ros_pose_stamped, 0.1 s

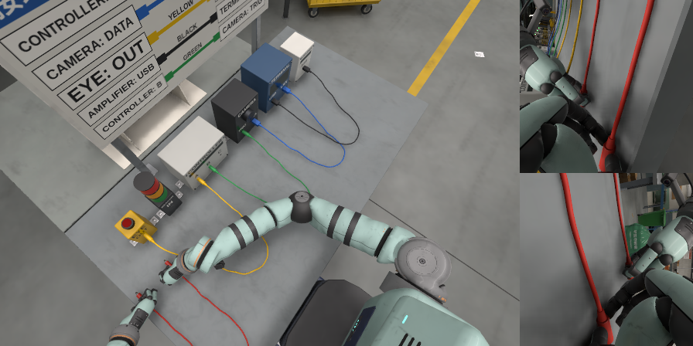R 595 150 1, 57 0 -82, 0 100 0, 5, tips 14 26 90, 16 50 91, 6 37 62. L 594 259 1, 57 0 -82, 0 100 -1, 5, tips 14 -26 90, 15 -50 91, 6 -36 62. Base. Camera 378 24 821, 22 -31 -92, -79 -62 2
right_pose: {position: {x: 0.5953, y: 0.1502, z: 0.0007}, orientation: {x: -0.001, y: 0.954, z: 0.001, w: 0.301}}
right_gripper: {position: 0.0046}
right_thumb: {thumb_x: 0.0142, thumb_y: 0.0261, thumb_z: 0.0901}
right_index: {index_x: 0.0156, index_y: 0.0497, index_z: 0.0908}
right_middle: {middle_x: 0.0057, middle_y: 0.0370, middle_z: 0.0619}
left_pose: {position: {x: 0.5939, y: 0.2588, z: 0.0005}, orientation: {x: -0.002, y: 0.954, z: -0.002, w: 0.301}}
left_gripper: {position: 0.0045}
left_thumb: {thumb_x: 0.0141, thumb_y: -0.0261, thumb_z: 0.0900}
left_index: {index_x: 0.0151, index_y: -0.0503, index_z: 0.0909}
left_middle: {middle_x: 0.0056, middle_y: -0.0361, middle_z: 0.0619}
base: {forward: 0.0000, left: 0.0000, turn_left: 0.000}

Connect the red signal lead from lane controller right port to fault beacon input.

right_pose: {position: {x: 0.5958, y: 0.1500, z: -0.0008}, orientation: {x: -0.001, y: 0.954, z: 0.000, w: 0.300}}
right_gripper: {position: 0.0014}
right_thumb: {thumb_x: 0.0142, thumb_y: 0.0266, thumb_z: 0.0902}
right_index: {index_x: 0.0150, index_y: 0.0477, index_z: 0.0919}
right_middle: {middle_x: 0.0057, middle_y: 0.0369, middle_z: 0.0615}
left_pose: {position: {x: 0.5945, y: 0.2593, z: -0.0013}, orientation: {x: -0.001, y: 0.954, z: -0.001, w: 0.301}}
left_gripper: {position: 0.0002}
left_thumb: {thumb_x: 0.0143, thumb_y: -0.0282, thumb_z: 0.0910}
left_index: {index_x: 0.0151, index_y: -0.0471, index_z: 0.0919}
base: {forward: 0.0000, left: 0.0001, turn_left: 0.000}
